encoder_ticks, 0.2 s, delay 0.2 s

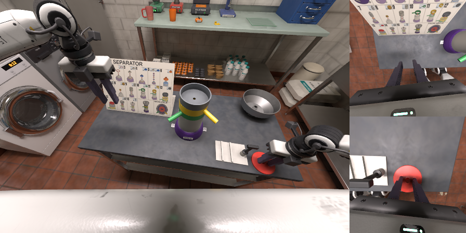R joints 70 90 -107 119 -110 59 -129, 285 -424 22, 0 0 -100, -28 -96 0, 34. L joints 94 51 -85 101 -87 97 -132, 468 256 249, 1 0 -100, -3 -100 0, 35. Torso joints 349. Base. Camera 143 0 588, 58 0 -81, 0 -100 0
2848,3074,834,3404,798,2715,579,34,3115,2632,1078,3197,1061,3151,549,35,349,0,0,2048

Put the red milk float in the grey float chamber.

2850,3078,837,3409,800,2720,578,10,3115,2632,1078,3198,1061,3151,549,35,349,0,0,2048
